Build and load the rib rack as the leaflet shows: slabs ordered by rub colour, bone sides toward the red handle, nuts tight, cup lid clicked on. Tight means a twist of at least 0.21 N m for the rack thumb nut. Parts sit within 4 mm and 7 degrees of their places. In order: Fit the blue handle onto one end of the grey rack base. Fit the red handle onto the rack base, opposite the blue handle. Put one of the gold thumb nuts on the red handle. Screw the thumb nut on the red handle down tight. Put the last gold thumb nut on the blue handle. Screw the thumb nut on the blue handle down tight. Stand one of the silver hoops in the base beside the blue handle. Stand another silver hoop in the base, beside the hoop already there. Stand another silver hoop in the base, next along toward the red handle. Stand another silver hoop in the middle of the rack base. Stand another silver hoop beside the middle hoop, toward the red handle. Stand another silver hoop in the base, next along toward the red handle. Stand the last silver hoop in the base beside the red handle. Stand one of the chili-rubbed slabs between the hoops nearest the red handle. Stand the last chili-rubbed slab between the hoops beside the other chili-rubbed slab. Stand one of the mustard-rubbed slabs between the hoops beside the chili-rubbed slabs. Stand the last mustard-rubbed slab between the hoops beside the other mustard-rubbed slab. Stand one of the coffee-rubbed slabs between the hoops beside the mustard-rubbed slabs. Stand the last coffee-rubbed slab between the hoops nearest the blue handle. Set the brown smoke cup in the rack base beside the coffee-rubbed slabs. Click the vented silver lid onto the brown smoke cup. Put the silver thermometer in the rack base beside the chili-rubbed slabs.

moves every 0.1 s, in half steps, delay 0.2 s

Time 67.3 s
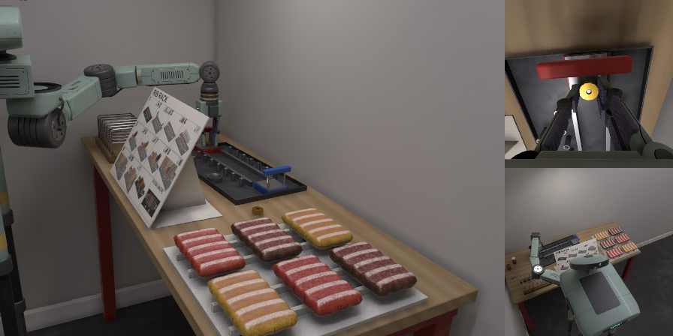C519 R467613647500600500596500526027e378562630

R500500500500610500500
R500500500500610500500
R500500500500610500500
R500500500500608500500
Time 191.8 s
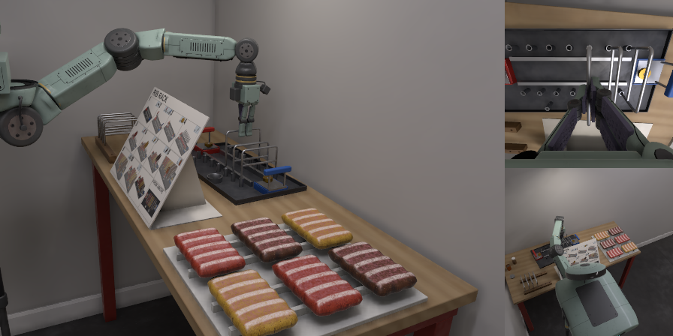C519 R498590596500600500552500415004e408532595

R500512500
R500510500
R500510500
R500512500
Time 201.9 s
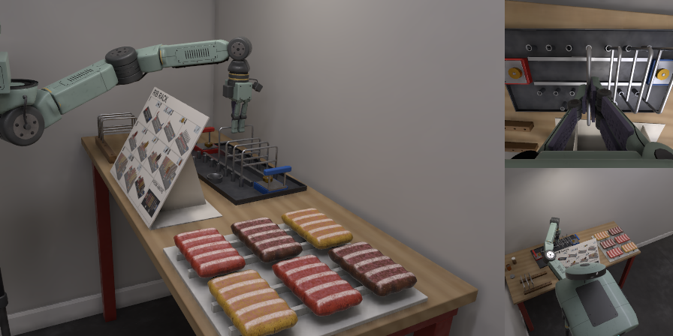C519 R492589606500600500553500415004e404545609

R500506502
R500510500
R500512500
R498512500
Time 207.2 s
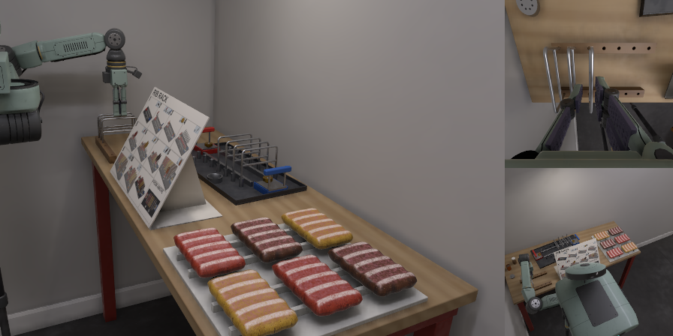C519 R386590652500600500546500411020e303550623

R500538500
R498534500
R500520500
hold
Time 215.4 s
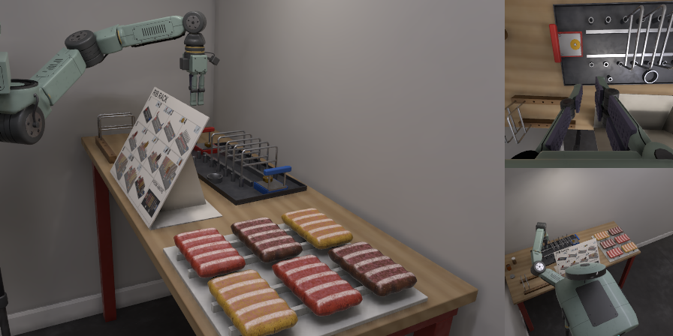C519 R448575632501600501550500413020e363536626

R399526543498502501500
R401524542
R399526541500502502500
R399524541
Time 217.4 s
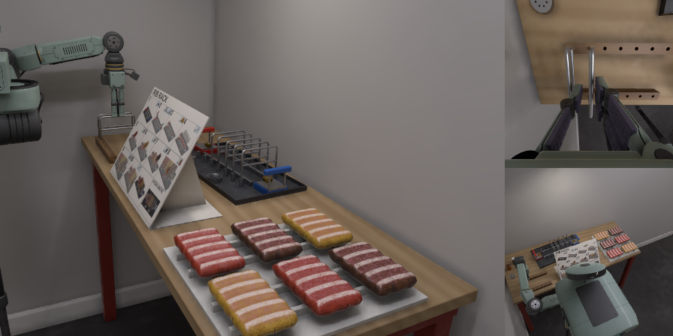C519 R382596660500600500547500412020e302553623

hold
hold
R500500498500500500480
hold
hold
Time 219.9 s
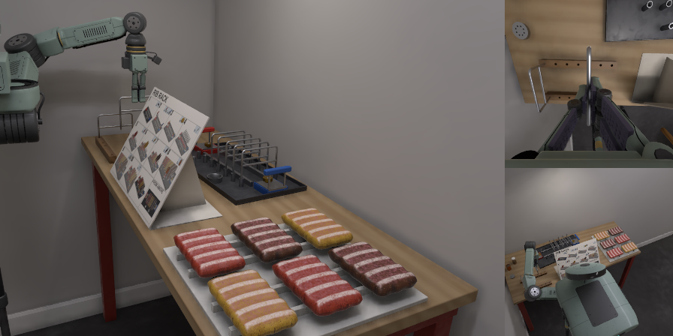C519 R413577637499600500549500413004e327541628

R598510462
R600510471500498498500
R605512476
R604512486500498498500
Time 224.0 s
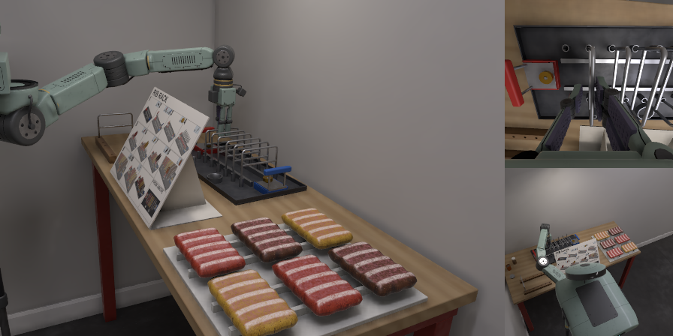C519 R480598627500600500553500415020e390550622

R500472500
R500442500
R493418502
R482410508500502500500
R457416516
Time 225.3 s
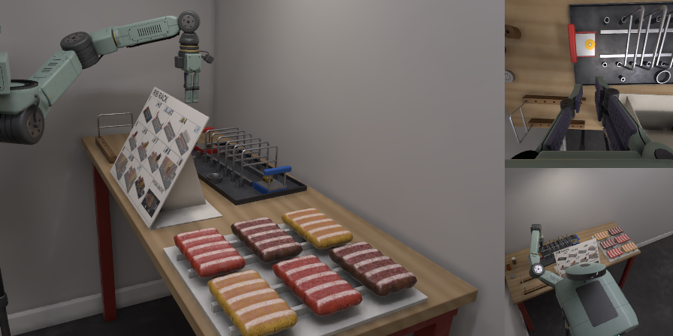C519 R446574640500600501550500414020e359538628

R402524540500502502500
R404526540500502502500
R404526540
R402526540500502502500
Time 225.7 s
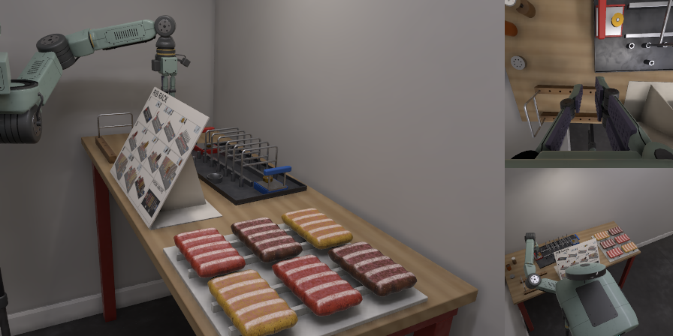C519 R425579649500600501549500413020e339541630

R400524539
R404522538
R404524540498502500500
R402524540
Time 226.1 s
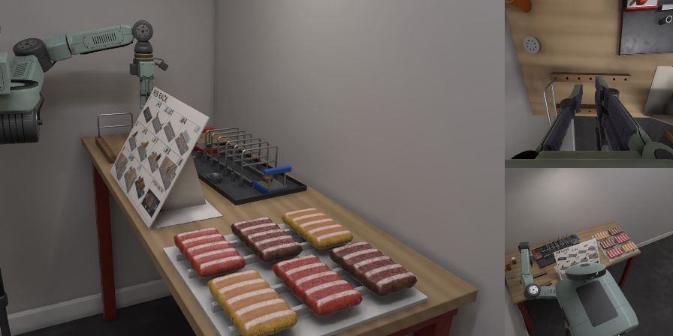C519 R404584657500600501548501412020e321545628

R402524538
R411522536
R422520532501502502500
R454512518
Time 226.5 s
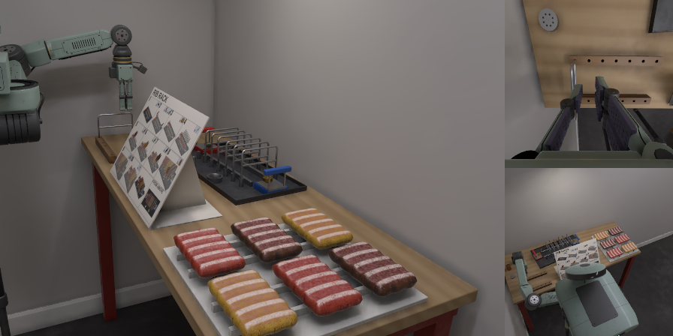C519 R384589665501600500547500412020e306551624

R484504506
hold
hold
R500516500e500498500
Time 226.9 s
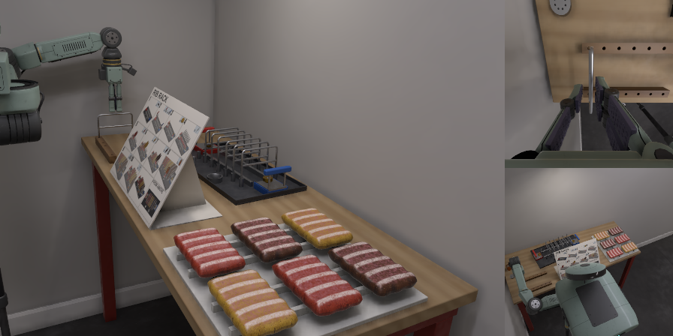C519 R378590668500600500546500411020e303552623

R500530500e495492495
R500538500e493496494
R500534500
R500520500
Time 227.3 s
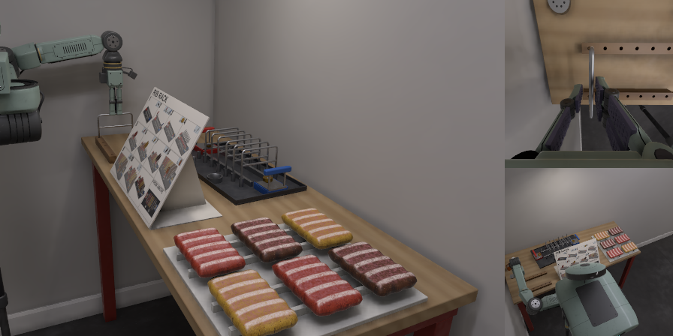C519 R378596668499600500546500411020e302551622

hold
hold
R500500500498500500480
hold
R500500500500500500500
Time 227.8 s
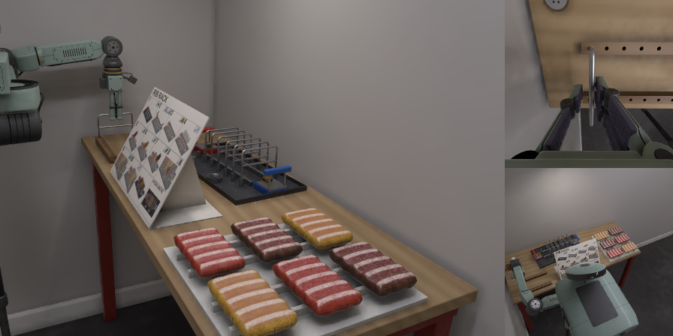C519 R378598668500600500546500411020e301552622

hold
hold
hold
hold
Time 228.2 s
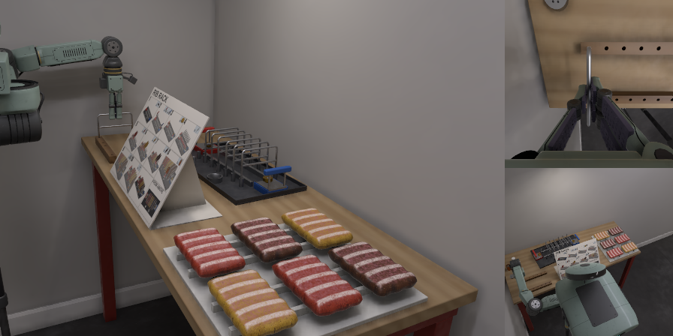C519 R378598668500600500546500411005e301552622

hold
hold
hold
R500472500
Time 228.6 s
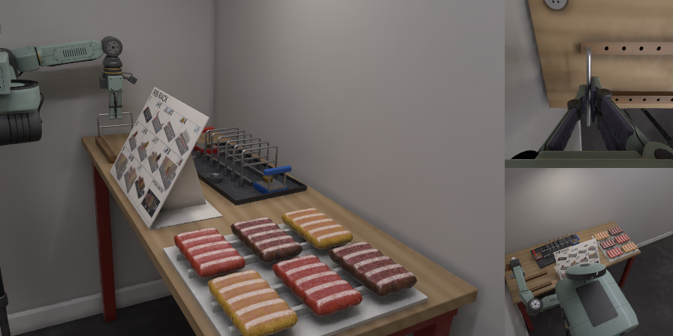C519 R378598668500600500546500411004e301552622

R502442499
R508418494
R518414486500498500500
R540422471
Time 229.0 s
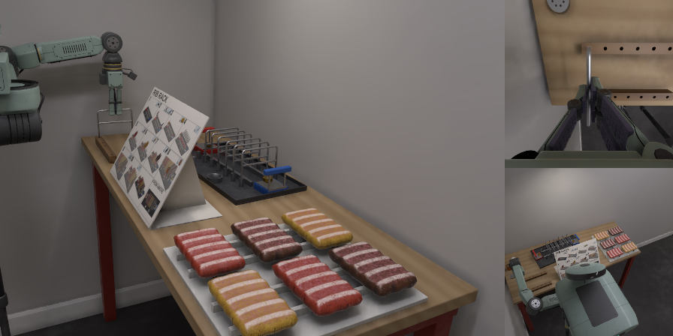C519 R378591667500600500546500411004e303547621

R563440454e545472511
R578464441500498502500e550494523
R584484436e552500523
R586496436498498500500e554500522
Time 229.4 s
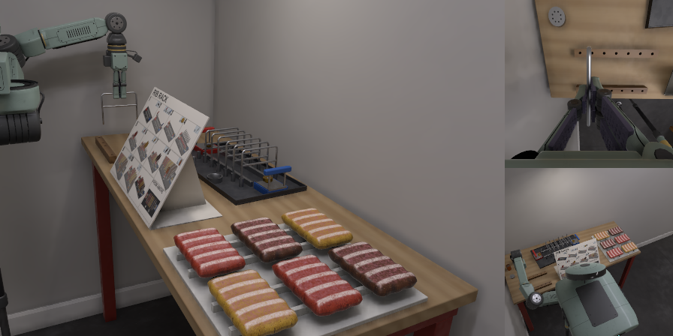C519 R388576660500600500548500412004e312542623

R589502439e560504523
R589506446500498498500
R594506451
R599506456500498500500
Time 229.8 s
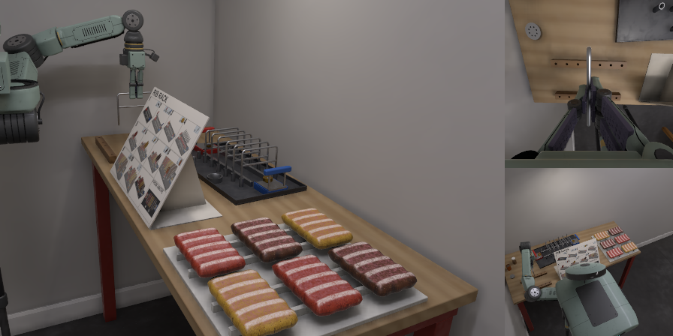C519 R407575647499600500549500413004e325541628

R602506463e593506515
R603506474500498498500
R605506482500498498500
R607506491500498498500
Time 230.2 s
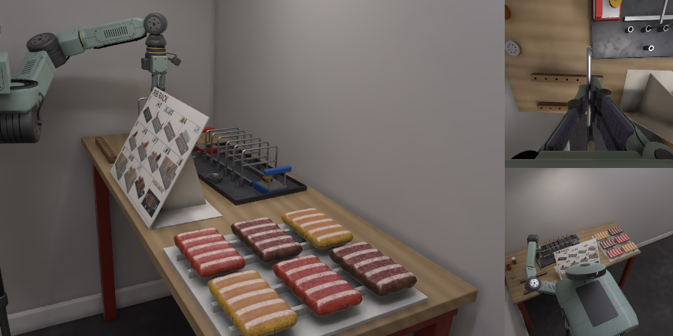C519 R428576638499600500550500413004e345541630

R610506496500498498500
R607508501
R606510503
R602522504502498499500
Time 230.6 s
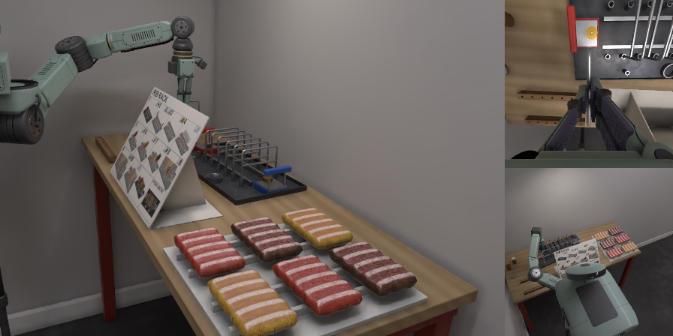C519 R451578636499600499551500414004e368542628

R588534503
R561548503e553518484
R534552504
R511534505
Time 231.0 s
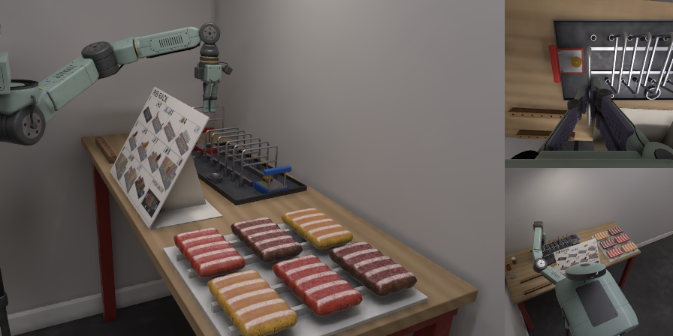C519 R471583636499600499552500415004e386545622

hold
hold
hold
hold
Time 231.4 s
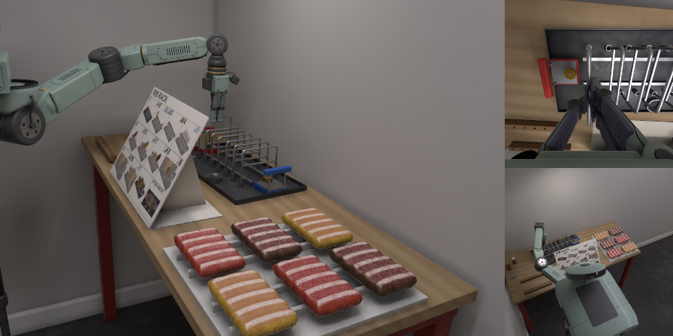C519 R473589637500600500552500415004e386547623

R500500500
R500504500
R500508500
R500512500
R500512500
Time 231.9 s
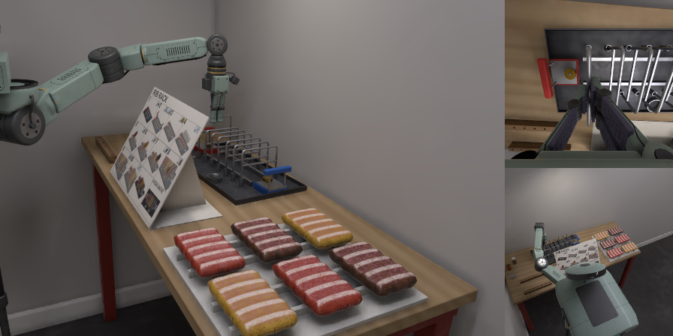C519 R473590637500600500552500415004e386547623

R500512500
R500510500
R500510500
R500510500
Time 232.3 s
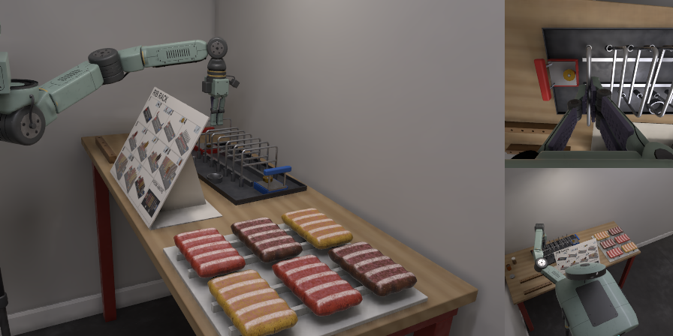C519 R473593637500600500552500415004e386549624

R500512500
R500512500
R500510500
R500510500
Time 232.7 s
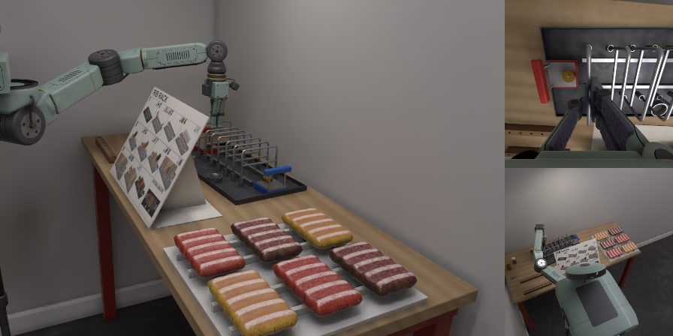C519 R473596637500600500552500415004e385550624

R500512500
R500510500
hold
hold
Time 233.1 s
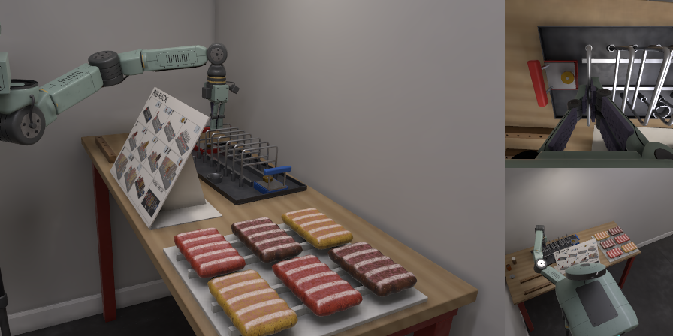C519 R473597637500600500552500415004e385551625

R500502500500500500514
hold
hold
hold
hold
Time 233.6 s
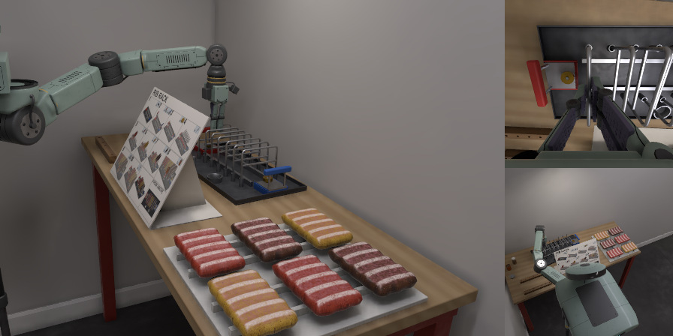C519 R473598637500600500552500415014e385551625

hold
hold
hold
hold
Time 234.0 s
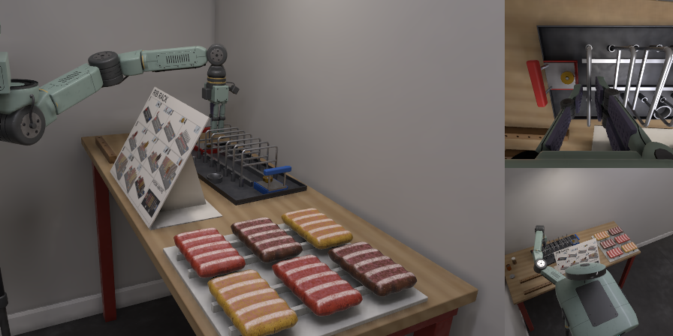C519 R473598637500600500552500415020e385551625

hold
hold
hold
hold
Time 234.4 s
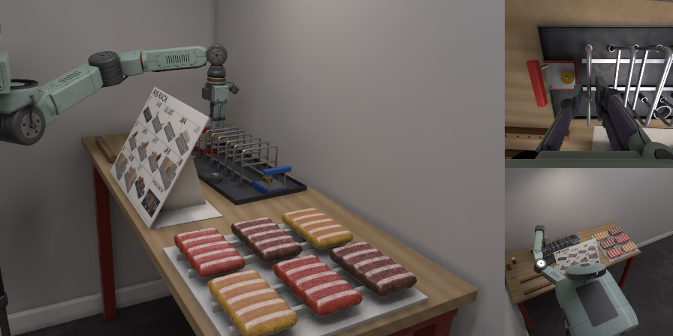C519 R473598637500600500552500415020e385551625

R500498500
R500474500
R500444500500502500503
R501416496501508502500
R502400492505516503507
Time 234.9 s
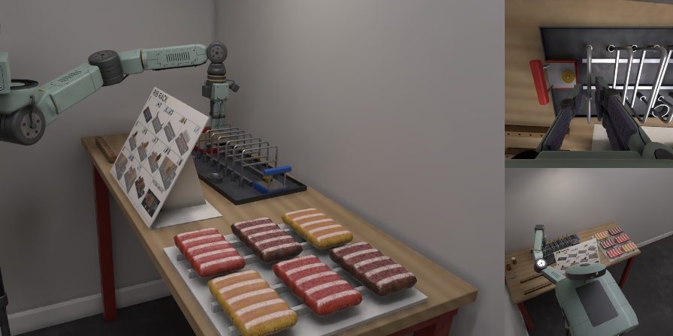C519 R473592637500600500552500414020e386548624

R507392481507524504500
R512394468509528504505
R519406447509530504500
R526424428510530502506
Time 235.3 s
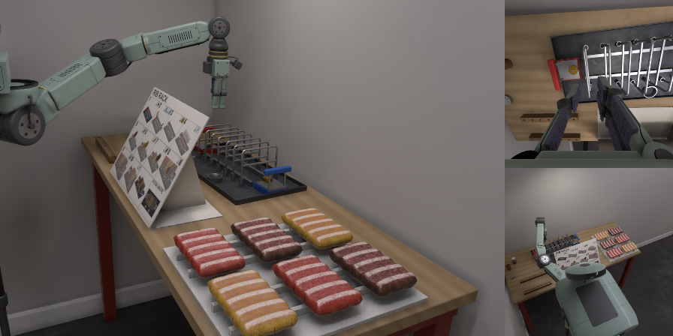C519 R475567632497600505535506407032e392538615

R532446413512532503500
R535464399512534503505
R538486394510532502500
R538502396508528500503
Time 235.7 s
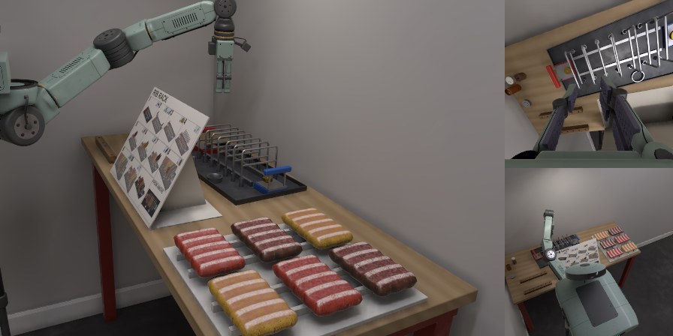C519 R481557615498599513515513402040e399531605

R538512394508526500500
R537518392508526500503
R537524392506524499500
R534528395506522499503
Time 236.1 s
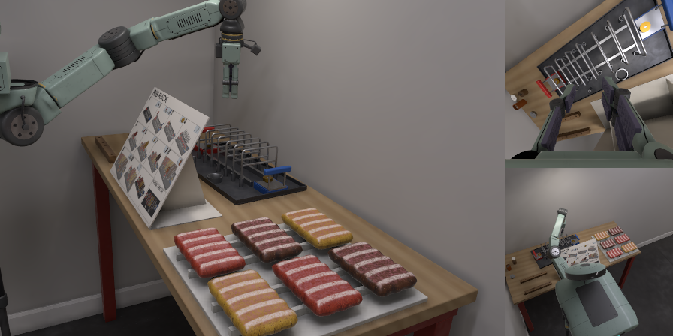C519 R489559593500598519495519402046e405531597

R530530394507522498500
R524530395507522498503
R521530390505522497500
R516530391504522499503
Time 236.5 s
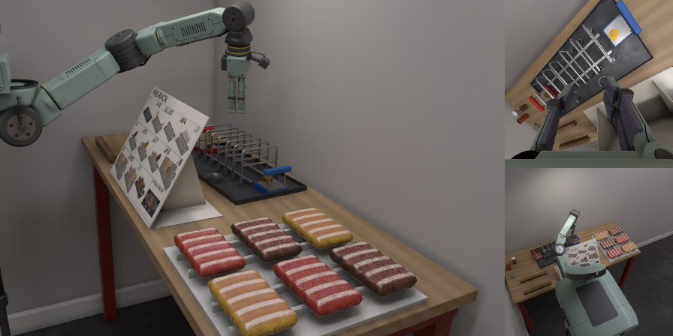C519 R495565570505597524479525405052e412532589

R510530393507522498500
R506530392507522498503
R500530389505524497500
R497528392505522497503
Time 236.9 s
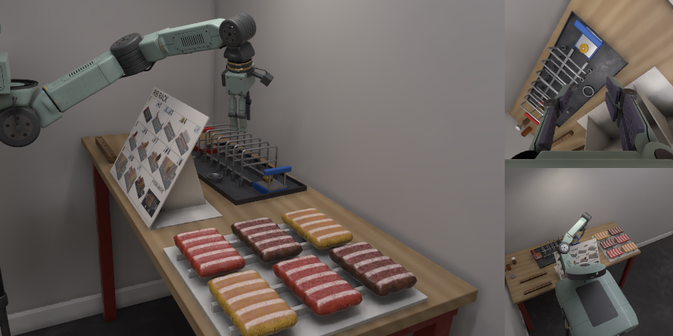C519 R498572547510595528465530411058e418534579

R491528393505522495500
R485530391505524495503
R479530392505524495500
R477530393505522497503
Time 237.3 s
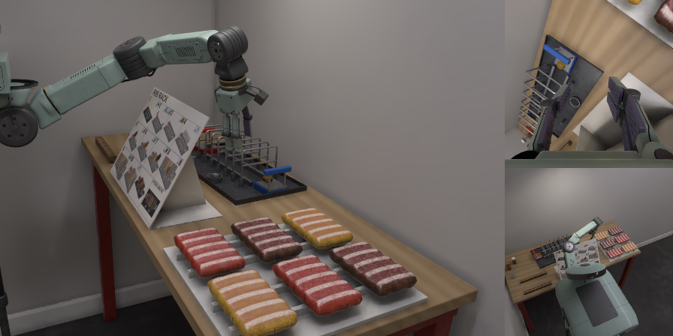C519 R495579521519594530450535421064e423535570

R471530392505522497500
R468528393505522495503
R464528394505522495500
R462528396503522495503
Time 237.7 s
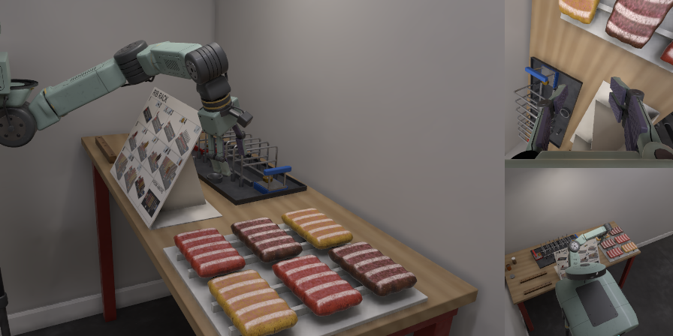C519 R489585499526592530439540432070e426537558

R461528398503522495500
R460528395503522495503
R459528397503522495500
R460530395503522495503
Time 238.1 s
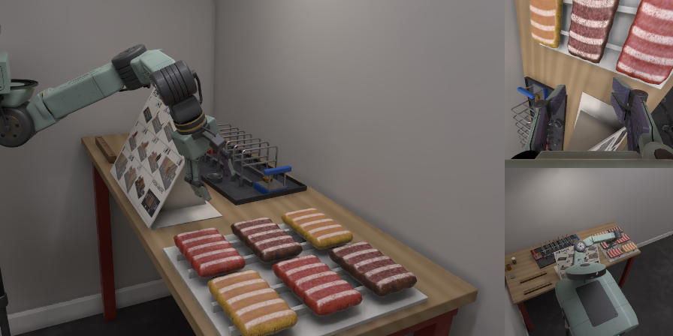C519 R482590480534590529432544442076e427539546

R460528395503522495500
R463528400503520495500
R476536422501518496500
R489544446501514496500
